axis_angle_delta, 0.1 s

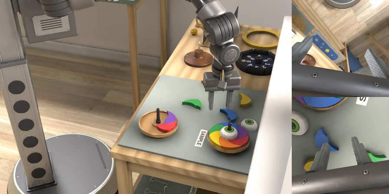R 515 -514 64, 0 0 -100, -96 27 0, 46. L 313 50 287, 0 0 -100, 0 100 0, 110. Base. Camera -48 -1486 879, 25 78 -57, 95 -32 -3

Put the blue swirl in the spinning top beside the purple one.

right position: 4.0 -0.4 -1.3; rotation: 0.03 -0.07 1.00 6.5
base: 0.0 0.0 0.0
